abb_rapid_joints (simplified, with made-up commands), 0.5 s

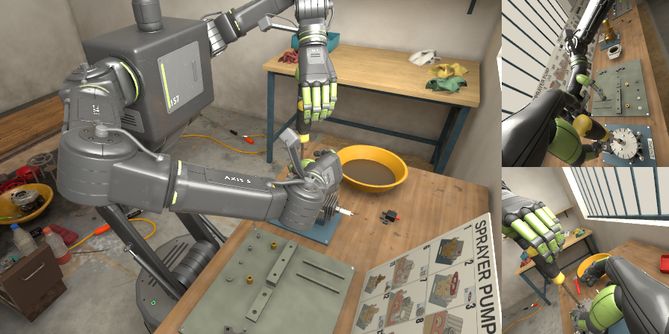R joints 98 43 -116 81 0 56 147, 470 -76 1063, -61 64 -46, 69 72 8, 48, tips 15 16 124, 23 79 125, 6 78 125, -10 40 66, -22 39 59. L joints 120 32 -102 107 108 -51 13, 435 1 1141, 0 0 -100, -48 88 0, 47, tips 18 -16 124, 17 -78 125, 4 -77 125, -13 -76 122, -27 -79 109. Torso joints 446. Base. Camera 627 -635 1476, -37 71 -60, 89 45 -2
T_ROB_R: MoveAbsJ [97.5,43.2,-116.1,81.3,-0.3,55.7,146.9], v10, fine, tool0;
T_ROB_R: g_MoveTo 47.9;
T_ROB_R: Set_thumb [14.6,15.5,124.1];
T_ROB_R: Set_index [23.4,78.5,125.1];
T_ROB_R: Set_middle [5.9,78.4,125.3];
T_ROB_R: Set_ring [-9.7,40.2,65.9];
T_ROB_R: Set_little [-21.7,39.5,59.1];
T_ROB_L: MoveAbsJ [120.4,32.2,-102.2,106.7,107.9,-51.2,12.8], v10, fine, tool0;
T_ROB_L: g_MoveTo 46.9;
T_ROB_L: Set_thumb [17.6,-15.6,124.1];
T_ROB_L: Set_index [17.3,-78.3,124.9];
T_ROB_L: Set_middle [3.8,-76.8,124.9];
T_ROB_L: Set_ring [-12.7,-76.1,121.5];
T_ROB_L: Set_little [-27.4,-78.9,109.3];
Set_torso [446.4];
Set_base [0.0,0.0,0.0];

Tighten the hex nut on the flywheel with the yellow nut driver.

T_ROB_R: MoveAbsJ [86.1,36.0,-110.9,75.2,14.8,61.7,154.8], v150, fine, tool0;
T_ROB_R: g_MoveTo 48.3;
T_ROB_R: Set_thumb [14.6,15.3,124.2];
T_ROB_R: Set_index [23.4,78.7,125.1];
T_ROB_R: Set_middle [5.9,78.5,125.3];
T_ROB_R: Set_ring [-9.8,40.5,65.3];
T_ROB_R: Set_little [-21.6,39.5,59.2];
T_ROB_L: MoveAbsJ [120.7,32.1,-102.3,107.0,107.6,-51.2,13.7], v10, fine, tool0;
T_ROB_L: g_MoveTo 45.8;
T_ROB_L: Set_thumb [14.9,-16.3,124.1];
T_ROB_L: Set_index [20.6,-77.0,125.0];
T_ROB_L: Set_middle [3.3,-77.1,125.0];
T_ROB_L: Set_ring [-12.7,-77.9,121.5];
T_ROB_L: Set_little [-27.2,-79.6,109.2];
